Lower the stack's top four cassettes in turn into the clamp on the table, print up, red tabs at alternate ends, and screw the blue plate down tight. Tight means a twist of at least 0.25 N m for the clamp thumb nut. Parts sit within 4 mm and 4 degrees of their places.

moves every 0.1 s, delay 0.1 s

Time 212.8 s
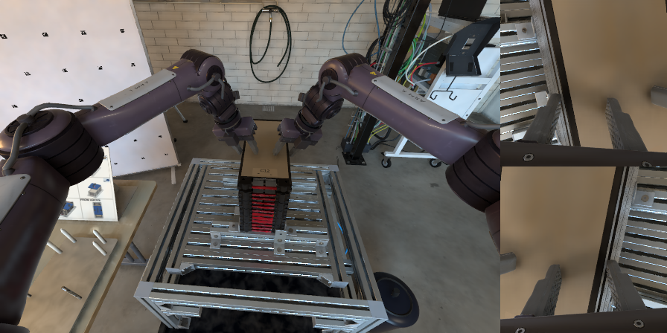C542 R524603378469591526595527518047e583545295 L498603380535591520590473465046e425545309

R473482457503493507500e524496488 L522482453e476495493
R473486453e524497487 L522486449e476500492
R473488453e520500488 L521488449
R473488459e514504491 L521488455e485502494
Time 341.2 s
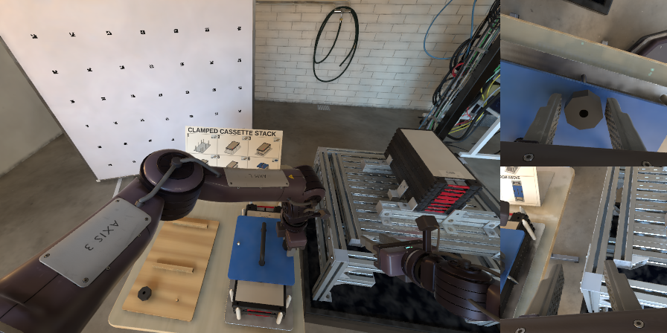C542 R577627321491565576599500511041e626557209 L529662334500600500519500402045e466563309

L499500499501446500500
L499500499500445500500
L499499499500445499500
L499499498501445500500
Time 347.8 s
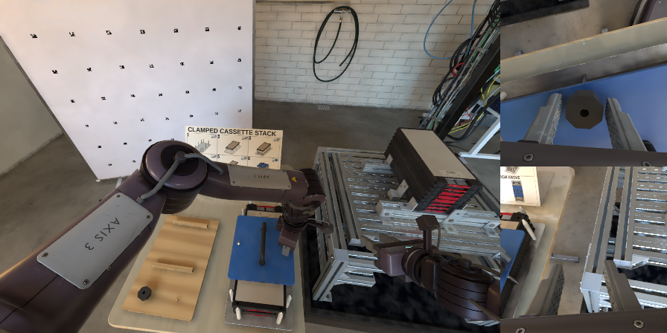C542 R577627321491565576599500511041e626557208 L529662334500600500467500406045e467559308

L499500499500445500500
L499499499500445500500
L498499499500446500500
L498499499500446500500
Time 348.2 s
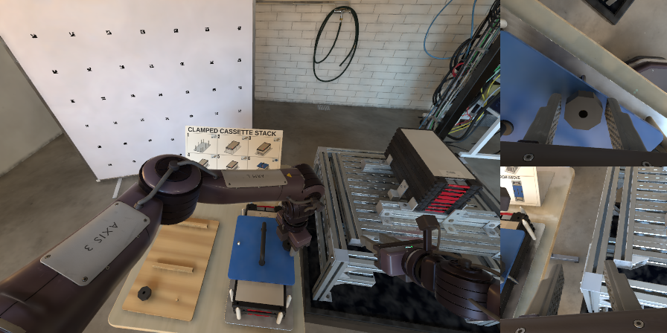C542 R577627321491565576599500511041e626557208 L529662334500600500549500413045e465565309

L499499499500445500500
L499499499500445500500
L499500499501445500500
L499500499501445500500e501507497
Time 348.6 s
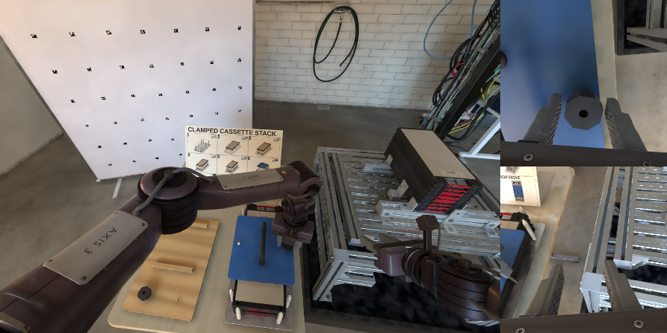C542 R577627321491565576599500511041e626557208 L529662334500600500599500489045e463573307

L499499498500445500500e503502498
L499499499500446500500e504498499
L499499499500446500500e503499499
L499499499500445500500e504499499
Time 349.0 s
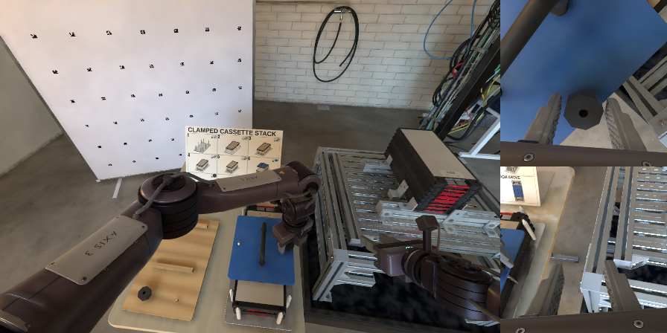C542 R577627321491565576599500511041e626557208 L529662334500600500574500567045e463573307

L499499499500445500500e503501498
L499499499500445500500e503502498
L499499498500445500500e502499499
L499499498500445499500
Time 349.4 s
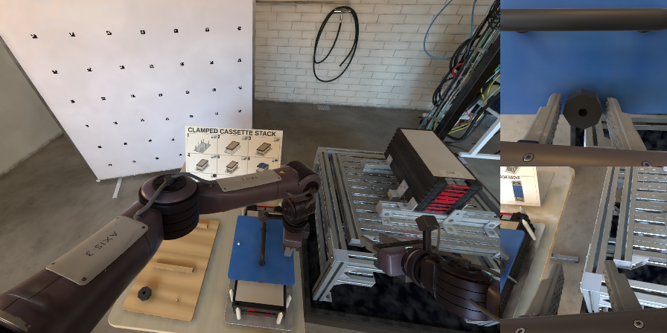C542 R577627321491565576599500511041e626557209 L529662334500600500510500600045e464574307

L499499499501445500500e502500499
L498500499500445500500e504496500
L499499499500445499500
L499499499500458500460e502502498
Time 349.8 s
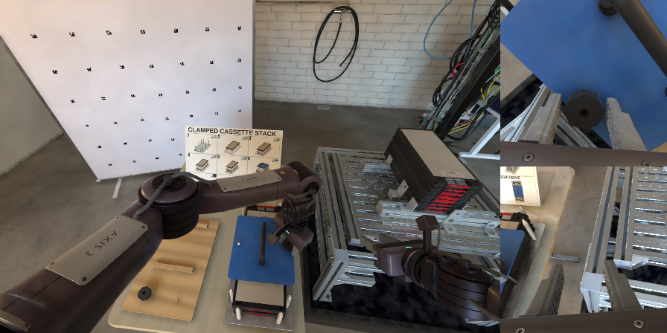C542 R577627321491564576599500511041e626557208 L529662334500600500432500573045e463573307

L499499499500480500460
L499499500500495500460
hold
hold
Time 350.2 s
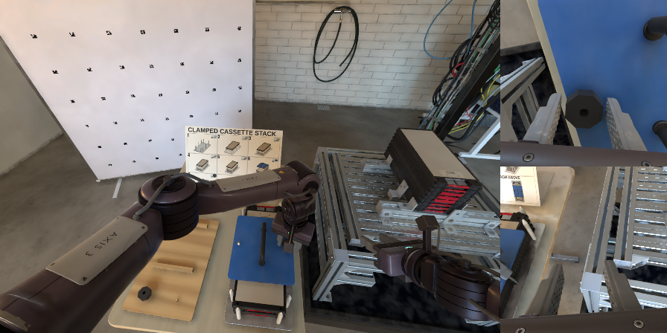C542 R577627321491565576599500511041e626557209 L529662334500600500409500542045e463574307

L499499498500500500463
hold
hold
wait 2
L499499498500523500500
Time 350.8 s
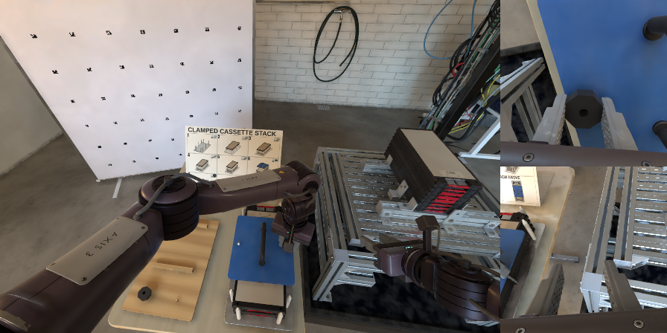C542 R577627321491565576599500511041e626557208 L529662334500600500409500542034e463574307

L499499499500546500500e503488501
L499499499500554500500
L499499499500554500500
L499499499500553500500
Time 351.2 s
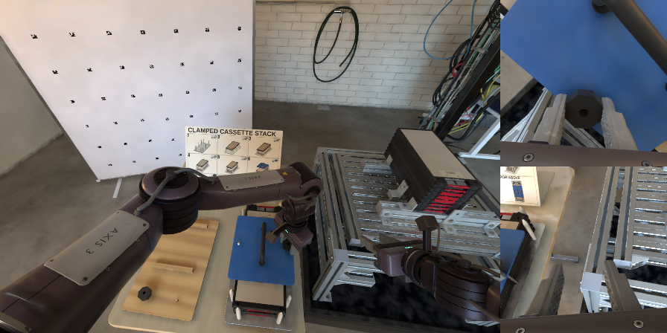C542 R577627321491564576599500511041e626557209 L529662334500600500454500589034e464570308

L499499499500553500500
L498499499500554500500e506485501
L498499499500554500500
L498499500500553500500
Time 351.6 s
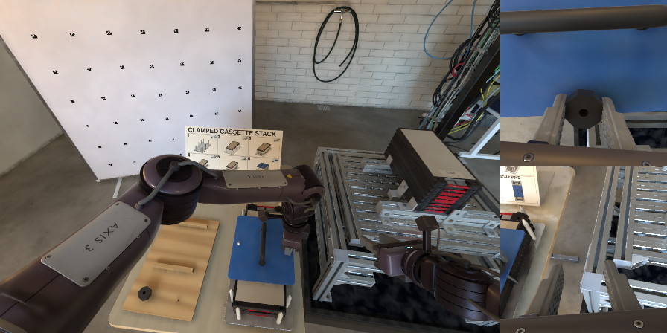C542 R577627321491565576599500511041e626557209 L529662334500600500543500590034e466563309

L499499500500554500500
L499499500500554500500
L499499500500553500500
L499499500500553500500e506492498
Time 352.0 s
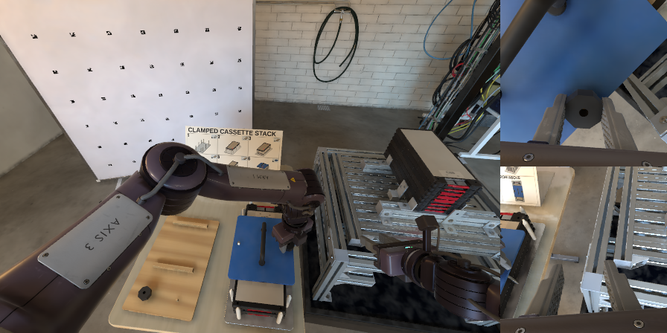C542 R577627321491564576599500511041e626557209 L529662334500600500592500539034e467559309

L499499500500554501500e504500497
L499499500500554501500e505501498
Re500500501 L499499500500551500500e503501500
L499499500500538500500
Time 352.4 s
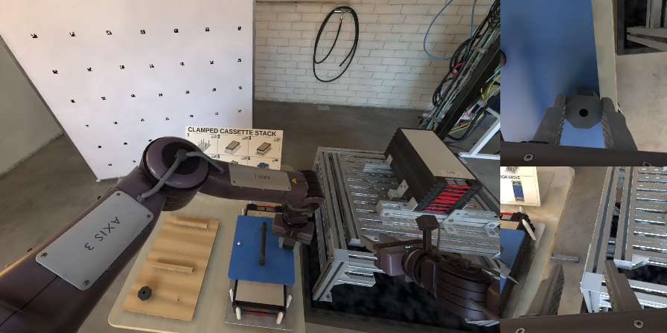C542 R577627321491564576599500511041e626557209 L529662334500600500591500460034e468556309

L499499500500525500500e504503500
L499499499500490500500e501503499
hold
hold
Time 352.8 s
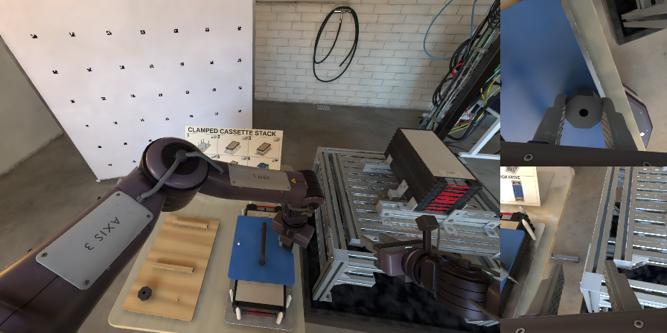C542 R577627321491565576599500511041e626557209 L529662334500600500585500448034e468556308

hold
hold
R499499499 L499499499500509500500
L499499499500516500500
L499499499500512500500
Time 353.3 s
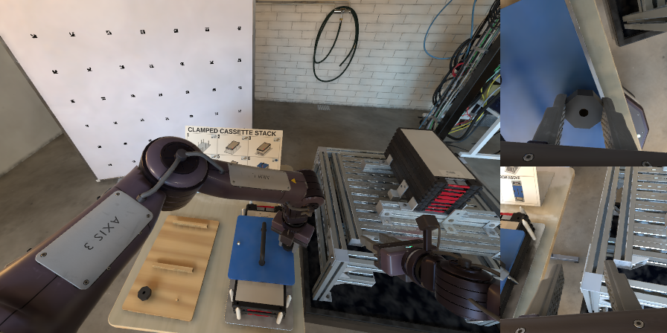C542 R577627321491565576599500511041e626557209 L529662334500600500581500441034e468555308

hold
hold
L499499499500511500500e500504498
L499499499500520500500e500506499
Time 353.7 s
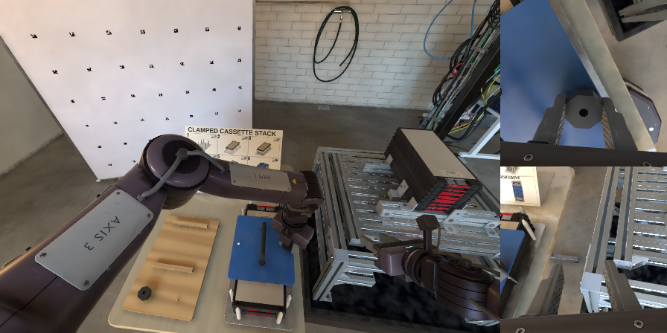C542 R577627321491565576599500511041e626557209 L529662333500600500575500434034e468556308

L499499499500515500500
hold
hold
L499499499500511500500
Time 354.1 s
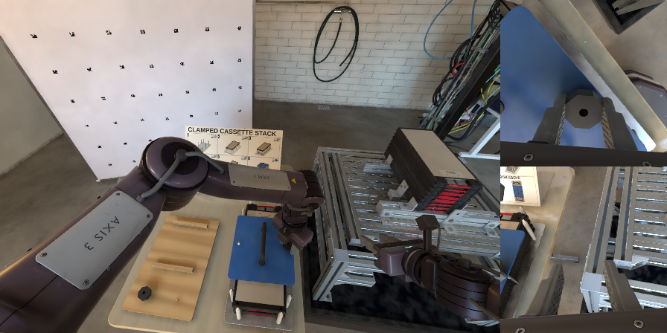C542 R577627321491565576599500511041e626557208 L529662334500600500563500423034e468556308

L499499499500520500500e501502498
L499499499500515500500
hold
hold
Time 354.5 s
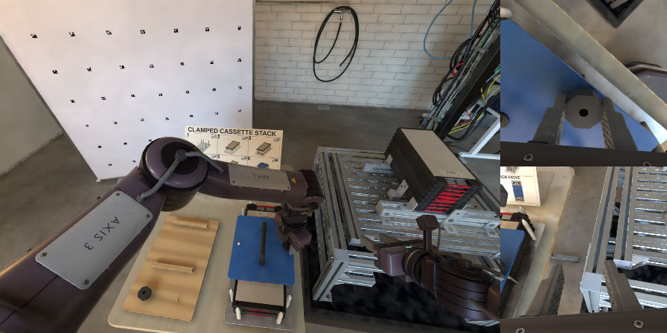C542 R577627321491565576599500511041e626557208 L529662333500600500548500412034e468556308

L499499499500511500500
L499499499500520500500e503501499
L499499499500515500500
hold
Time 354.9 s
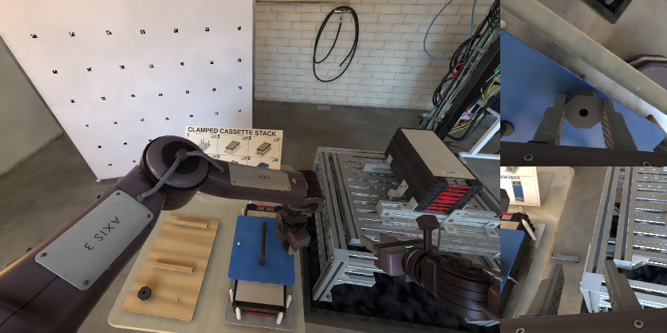C542 R577627321491565576599500511041e626557208 L529662334500600500534500406034e468556308

hold
hold
L499499499500512500500
L499499499500524500500e503502499
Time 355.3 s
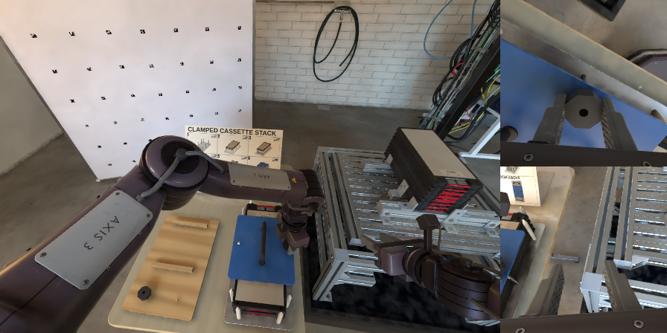C542 R577626321491565576599500511041e626557208 L529662334500600500528500404034e468555308

L499499499500528500500
L499499499500527500500e502501498
L499499498500527500500
L499499498500528500500e502502499
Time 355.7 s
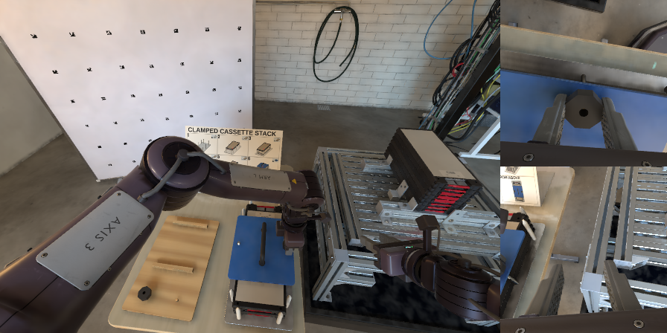C542 R577627321491565576599500511041e626557208 L529662334500600500488500401034e468556308

L499499498500528499500e500503501
L499499498500528499500
L499499498500528499500e501501500
L499499498500528499500
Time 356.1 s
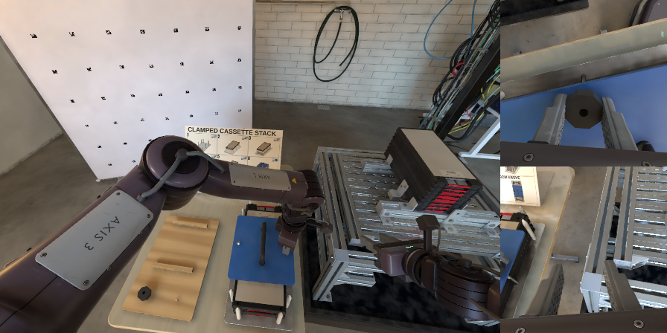C542 R577627321491565576599500511041e626557208 L529662334500600500448500414034e468556308

L499499498500528499500
L499499498500528499500
L499499498500528499500
L499499498500528499500
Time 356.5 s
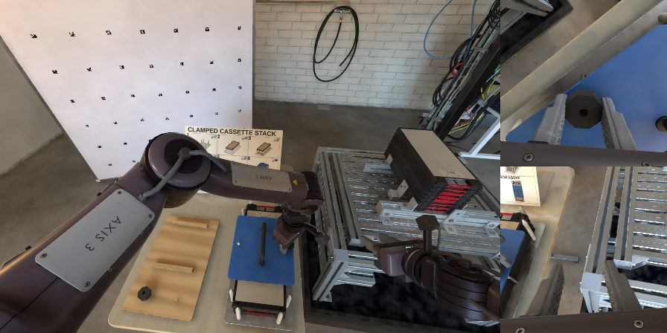C542 R577627321491565576599500511041e626557208 L529662334500600500422500438034e469554308

L499499498500528499500e504495498
L499499498500526499500
L499499498500517499500
hold
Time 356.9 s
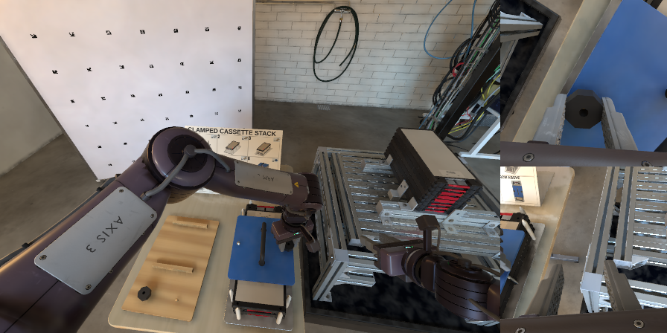C542 R577627321491565576599500511041e626557208 L529662334500600499404500472035e471551307

L499499499500498500500
hold
hold
hold
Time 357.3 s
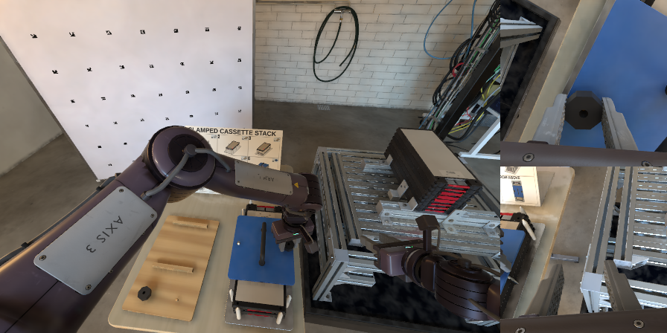C542 R577627321491565576599500511041e626557209 L529662333500600499403500474034e471551307

hold
L499499499500509500500
L499499499500516500500
L499499499500514500500
hold
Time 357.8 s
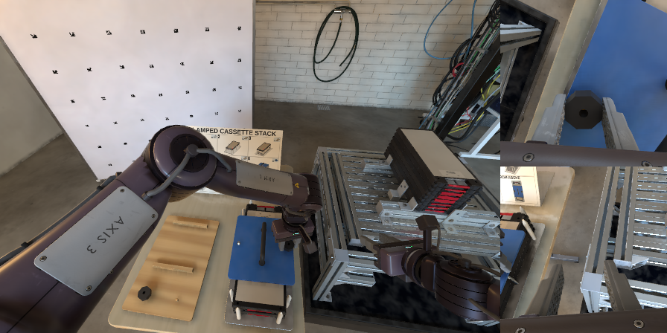C542 R577627321491565576599500511041e626557209 L529662334500600499401500483036e472550307

hold
L499499499501503500514
hold
L499499499500503499500
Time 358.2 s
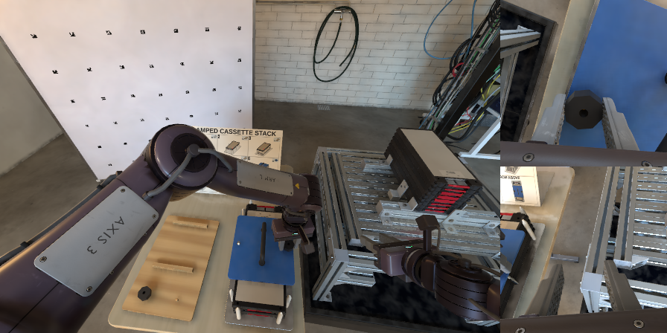C542 R577627321491565576599500511041e626557209 L529662334500600500401500487036e472550307

hold
L498498499
L497492499
L494485498
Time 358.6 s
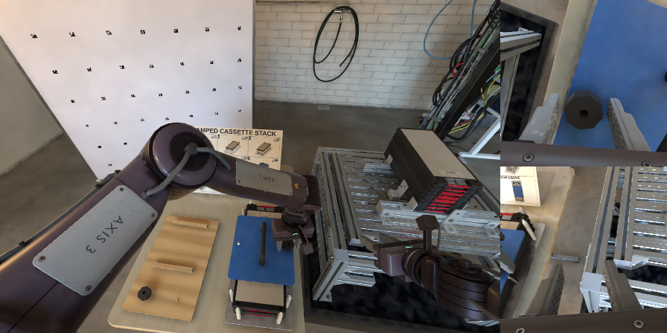C542 R577627321491565576599500511041e626557209 L529662333501600499401501489050e471549307

L489477497501499500500
L483473496501497500500
L471476494500491500500
L461483491500486500500
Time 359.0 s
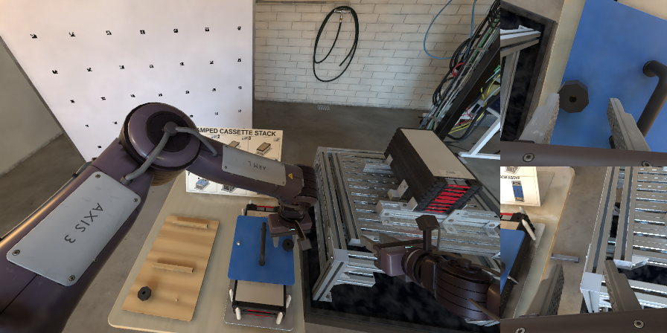C542 R577627321491564576599500511041e626557209 L525653333501600501401501487050e465541308

L455489489499483500500
L451493488499481500500
L450497488500480500500
L450501488500479500500
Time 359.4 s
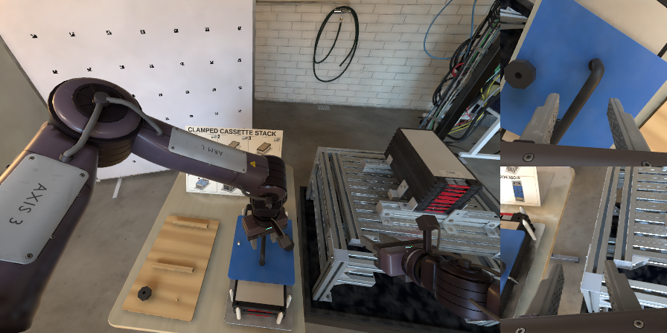C542 R577627321491565576599500511041e626557209 L506648329501600500407501463050e445535311

L449504488499479501500
L449506489499479501500
L450507489500478500500
L450508488500478500500e453512487
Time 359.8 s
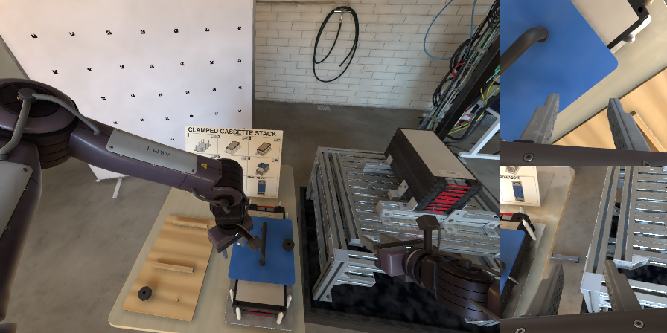C542 R577627321491564576599500511041e626557208 L484649324500600500424500435050e425536309

L451509488500479500500e449523483
L451510488500479500500e445531476
L450512489500478500500e452529472
L451514489500478500500e459518470
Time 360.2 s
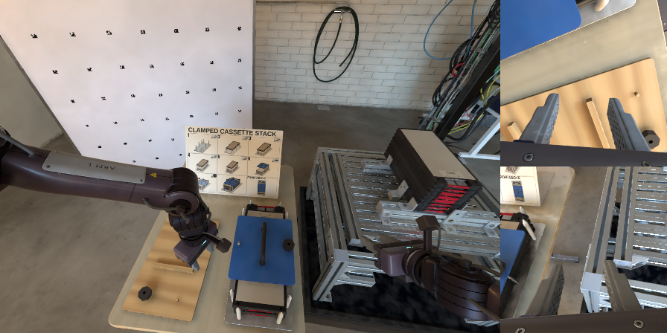C542 R577627321491565576599500512041e626557208 L462653320501600501450501414050e402545301

L453515489500478500500e463519468
L453516488499478500500
L454517489499478500500
L458516491500480500500
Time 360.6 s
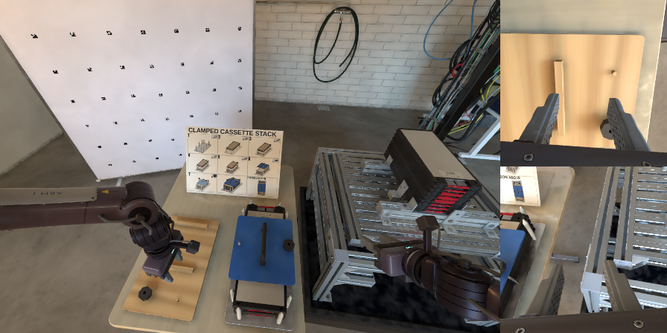C542 R577627321491565576599500512041e627557209 L441661316501600500482500402050e384553286

L464516492501482500500e483510472
L469517492500484501500e486511477
L474516493500486500500e492507484
L478514495500488500500e494504488
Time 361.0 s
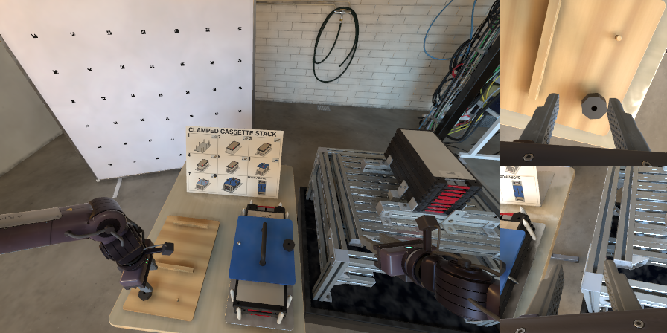C542 R578627321491565576599500511041e627557209 L425668312501600500510500401050e376557274

L485509497500492500500e496501493
L492504498500496500500
L497501499
hold
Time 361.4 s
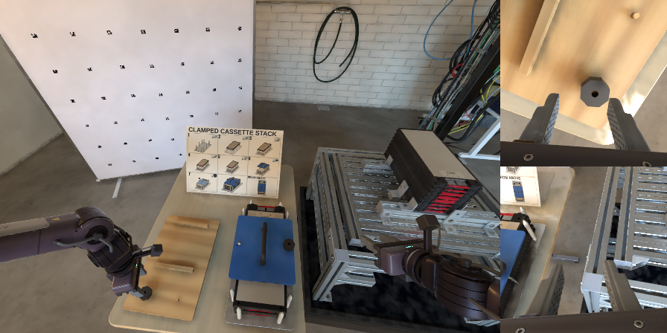C542 R578627321491565576599500511041e627557209 L418672311501600500524500403050e374558270

hold
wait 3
L502499500
hold
hold
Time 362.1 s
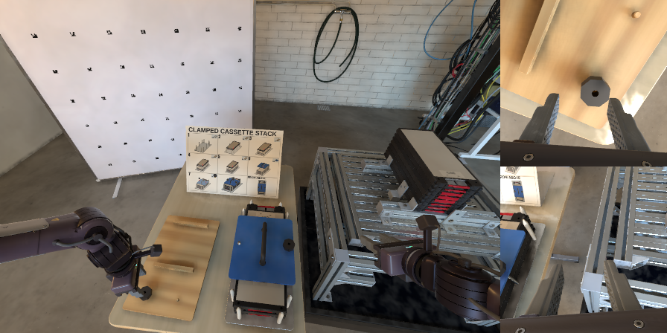C542 R578627321491565576599500511041e627557209 L418672311501600500523500403050e374558270

hold
L501505494
L502511490500499501500
L501516491
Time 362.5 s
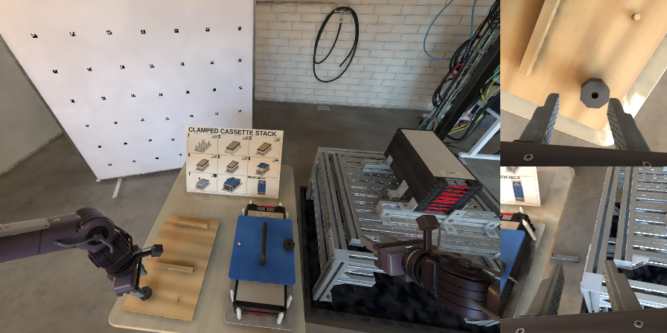C542 R578627321491565576599500511041e627557209 L418673310501600500523500403050e374558270

L501519493
L501518496e503511504
L500514499
L500509499
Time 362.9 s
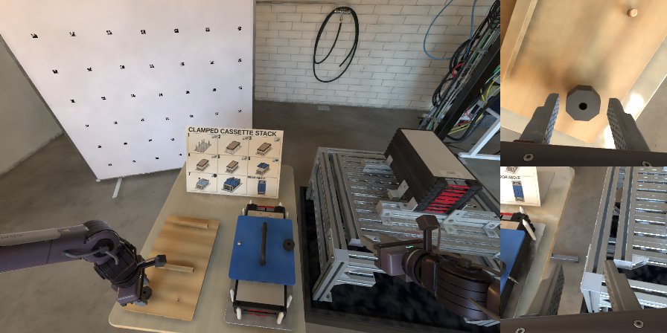C542 R578627321491565576599500511041e627557209 L419681308500600500524500403050e375562272

L500504499
L500501499
hold
L500499499500500500460
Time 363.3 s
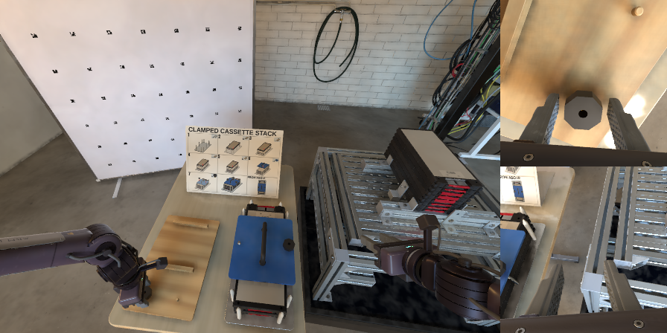C542 R578627321491565576599500511041e627557209 L419684307500600500524500403050e376563273

L500499499500500500460
L500499500501500500460
hold
L500500499500500500500
L500500499500500500463
hold
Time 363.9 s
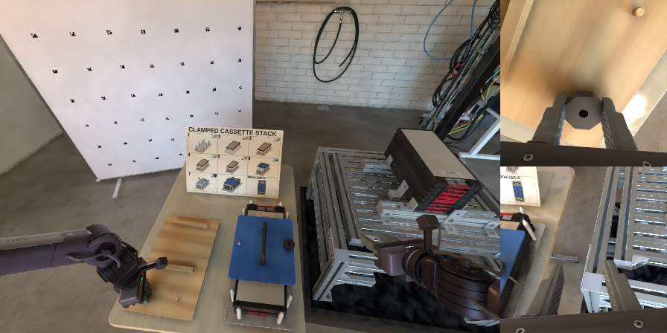C542 R578627321491565576599500511041e627557209 L419684308500600500524500403034e376563273

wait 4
L500495499
L500490499500499500500
L503481501500495500500
L507473503500490500500
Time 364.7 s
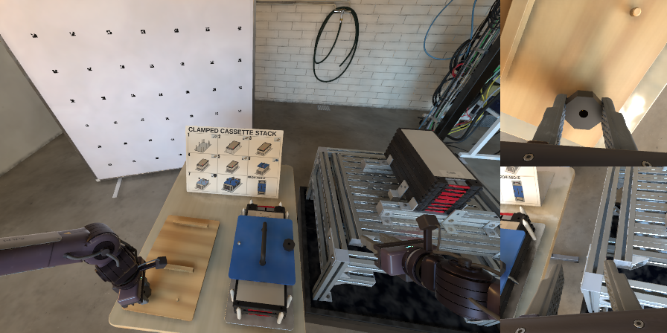C542 R578627321491565576599500511041e627557209 L419682307500600500525500403034e375562272

L514466505500480500500
L521462508499470500500
L526464511499461500500
L529470513500455500500
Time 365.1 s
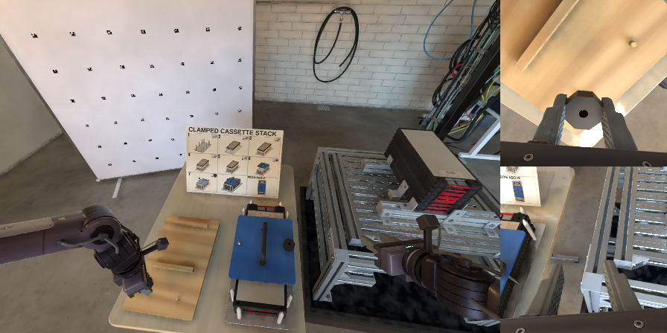C542 R578627321491564576599500511041e627557209 L425667310500600500552500415034e375559271

L530474513500451500500e514495525
L531477513500448500500
L532478513500447500500
L531481513500447500500
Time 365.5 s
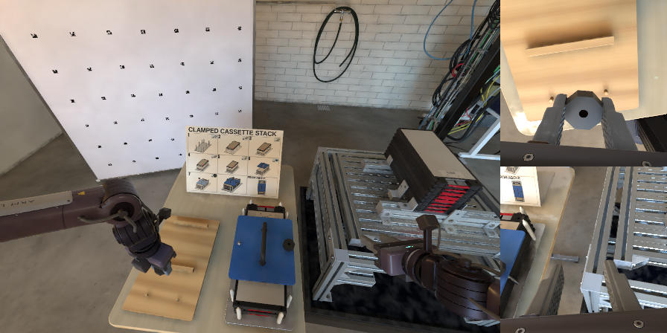C542 R578627321491565576599500511041e627557209 L440654317500600500598500482034e382558283

L531485513500447500500e523495528
L530490513500447500500e527488530
L529494513500447500500e527490527
L529497512500447500500e527493525
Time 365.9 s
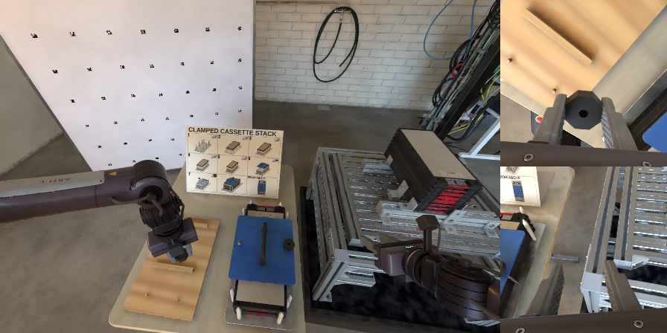C542 R577627321491565576599500511041e627557209 L452649322500600500586500551034e390555292

L529498512501447500500e527496523
Re501501502 L529497512501447500500e529494521
L529497512500447500500e528496519
L529497512500447500500e529499516
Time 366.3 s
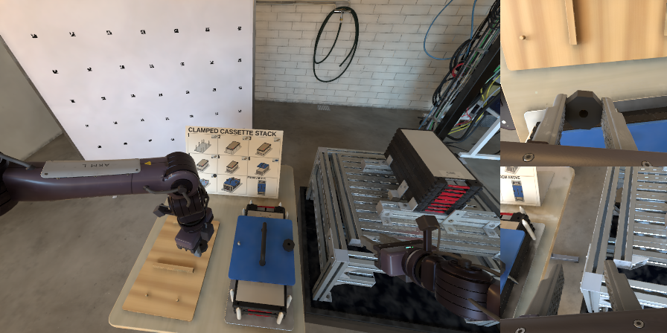C542 R577627321491565576599500511041e626557209 L467648328500600500513500599034e405552304

L528499512501447500500e527499515
L526500511501447500500e527498513
Re501500503 L525501511500446499500e528497512
L523503510500447499500e526498509
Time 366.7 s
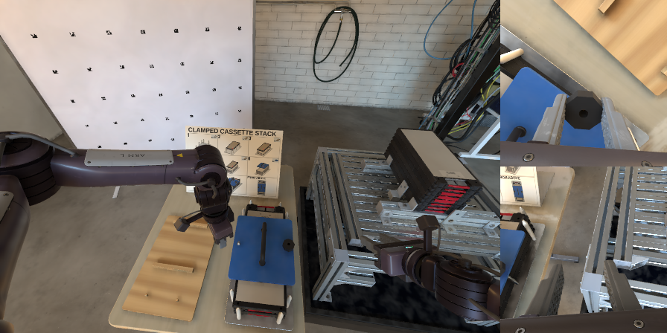C542 R577627321491565576599500511041e626557209 L478648333499600500445500583034e414552308

L522503509501451500500e524504508
L519502508501457500500e520509507
L512502505500471499500
L506500502500484499500
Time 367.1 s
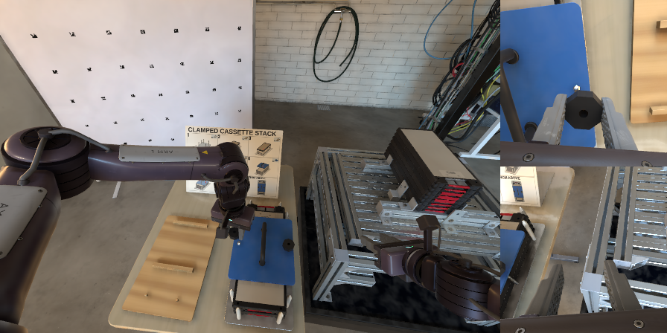C542 R577627321491564576599500511041e626557208 L488649337499600500403499524034e425553311

L501499501
L499499499500498500500
L499500499
hold
